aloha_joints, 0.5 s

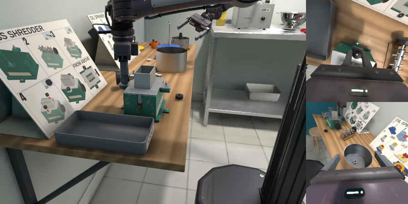R joints -20 32 21 82 -72 16 154, 398 -308 184, 54 74 -41, 84 -42 35, 110. L joints 21 10 -1 63 -60 -79 -105, 522 238 109, 0 0 -100, 32 -95 0, 28. Torso joints 946. Base. Camera 247 871 351, 25 -87 -43, -96 -28 1
[0.375, 0.179, -0.018, 1.100, -1.048, -1.372, -1.825, 0.26, -0.341, 0.558, 0.368, 1.424, -1.249, 0.271, 2.685, 1.00, 0.946, 0.000, 0.000, 0.000]

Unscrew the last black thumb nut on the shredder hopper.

[0.284, 0.078, 0.064, 1.214, -0.621, -1.483, -1.241, 0.16, -0.341, 0.558, 0.368, 1.424, -1.249, 0.271, 2.686, 1.00, 0.946, 0.000, 0.000, 0.000]
